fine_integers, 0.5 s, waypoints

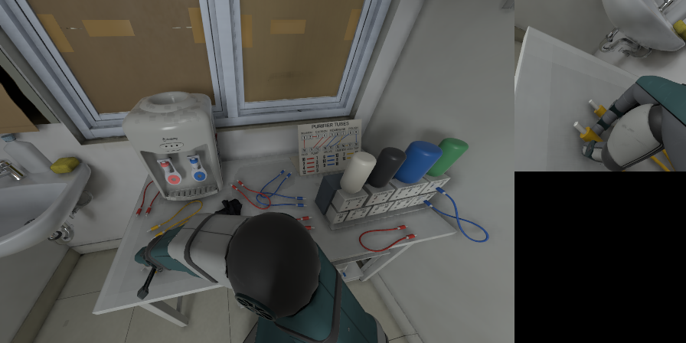R 168 569 764, 0 0 -100, 21 98 0, 1, tips 15 34 124, 16 57 125, 6 44 70. Base. Camera 22 189 1397, 73 15 -66, 20 -98 0
16789,56949,76420,3310,31220,71,141,1502,3405,12372,1599,5707,12461,616,4386,6988,0,0,0

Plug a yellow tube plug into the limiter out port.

16354,55508,79120,3026,31170,-133,0,1892,6247,11131,2177,3042,11145,621,4394,6506,-9,0,-5
